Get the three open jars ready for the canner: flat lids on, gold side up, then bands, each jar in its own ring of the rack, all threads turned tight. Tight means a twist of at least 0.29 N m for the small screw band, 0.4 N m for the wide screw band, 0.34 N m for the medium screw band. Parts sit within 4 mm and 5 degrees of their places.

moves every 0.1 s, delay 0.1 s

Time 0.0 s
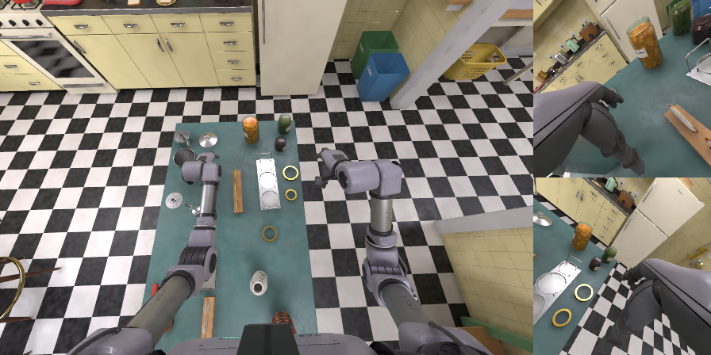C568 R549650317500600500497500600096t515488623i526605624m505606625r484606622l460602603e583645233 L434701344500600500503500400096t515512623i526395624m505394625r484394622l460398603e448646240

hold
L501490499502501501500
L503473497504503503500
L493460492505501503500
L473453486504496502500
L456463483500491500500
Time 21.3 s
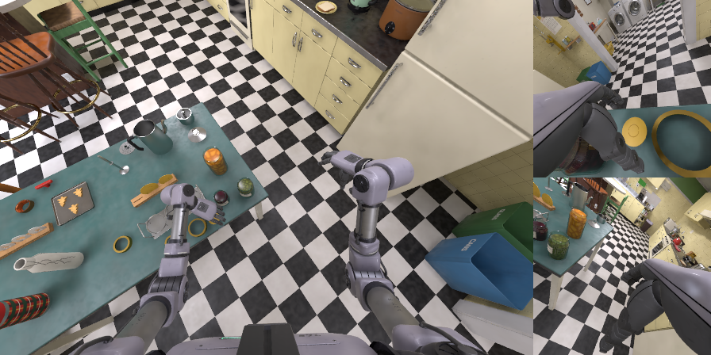C569 R559654310500600500448500585096t515488623i526605624m505606625r484606622l460602603e571652226 L435714281500600499407500538096t515511623i526396625m505395625r485406624l463413609e428653217

Li500499500r499491498l498491496
hold
hold
Lr500499500
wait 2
L500501500t500493501i499506501m500502500r500503500l500502501
L500502500t500490501i499510501m500506500r501507500l501504502
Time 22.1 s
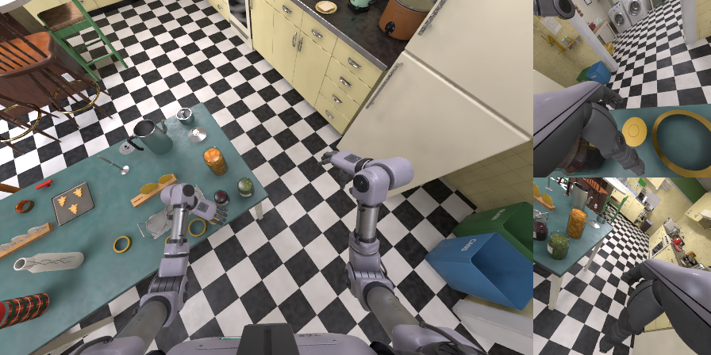C569 R559654310500600500448500585096t515488623i526605624m505606625r484606622l460602603e571652226 L435714281500600499407500538096t515512623i526395624m505394626r484394622l460398603e428653217

L501503500t500488501i499511501m500509500r501509500l501506503
L501503500t500489500i499510500m500510500r501510500l501506503
L501504500500500499500t500489500i499510500m500511500r501510500l501506503
L501504500t500489500i499510500m500511500r501510500l502507503
L501504500t500494500i500505500m500511500r501510500l502508502
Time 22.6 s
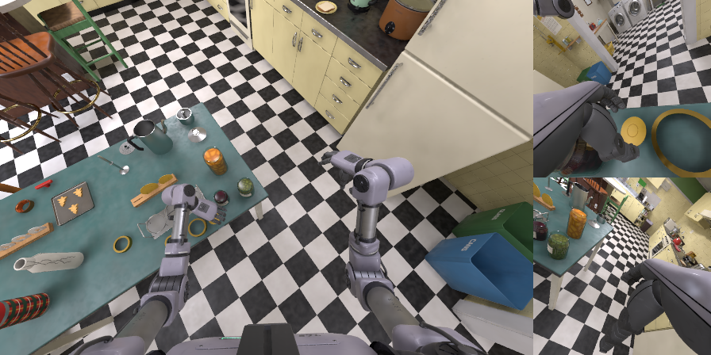C569 R559654310500600500448500585096t515488623i526605624m505606625r484606622l460602603e570652226 L435716281501600499407501538068t515493624i524413625m505409625r485409622l462407608e429653218

L501504500t500496500i500505500m500505500r500505500l502510501
L501504500m500505500r500505500l501506500
L501503500500499499500t500497500i500502500m500501500l501503500
L501503499t500492500i500503500m500502500
L500503499t500501500i500501500
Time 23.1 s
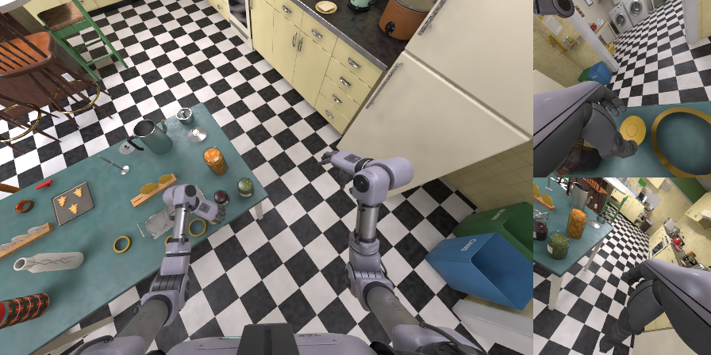C569 R559654310500600500448500585096t515488623i526605624m505606625r484606622l460602603e570652226 L436717281502600499407502537054t515487624i524419626m505418626r486418622l465418609e429653218

L500503500t500502500
L501502500i500499500m500501500
L501502500
hold
L500501500
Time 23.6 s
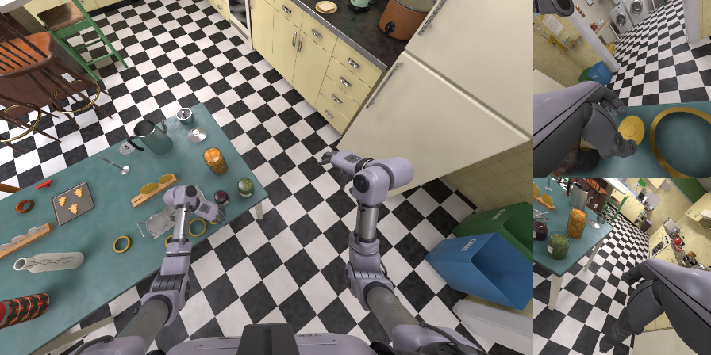C569 R559654310500600500448500585096t515488623i526605624m505606625r484606622l460602603e571652226 L436719281502600499407502537053t515487624i524419626m505419626r486419622l465418609e429653218

L500501500
L500503500
L500504500
L500504500
L500503500
L500502500
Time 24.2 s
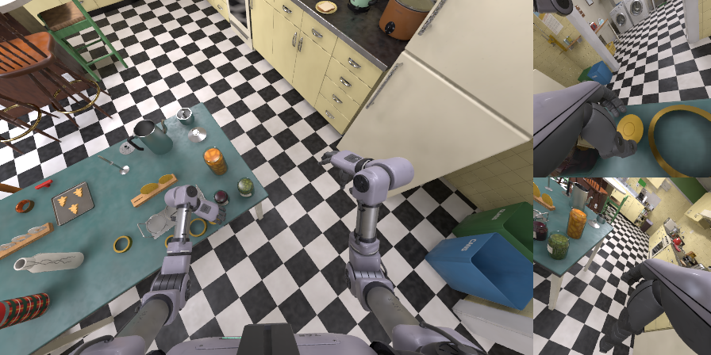C569 R559654310500600500448500585096t515488623i526605624m505606625r484606622l460602603e571652226 L436720281502600499407502537053t515487624i524419626m505419626r486419622l465418609e429653219

hold
hold
hold
L501501499500501499500
hold
